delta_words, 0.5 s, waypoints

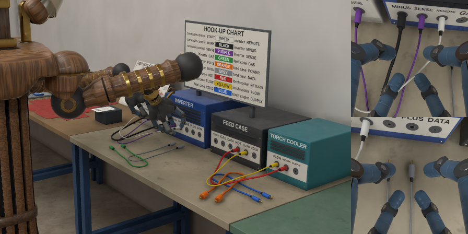R -9 708 2393, 42 81 41, 8 41 -91, 48, tips 0 -42 179, 42 0 179, 0 25 178, -25 0 179. L -123 674 2530, 44 80 40, 90 -42 -13, 47, tips 0 42 179, 42 0 179, 0 -25 179, -25 0 179. Base. Camera 821, 0 26 96, 100 -1 0

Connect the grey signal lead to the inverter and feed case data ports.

R down 21 near 6 tipaway 0 open 1t500500500i500500500m500500500r501500500 L right 10 near 33 tipnear 1 ccw 1 tipleft 1 open 1t500500500i500500500m500500500r500500500
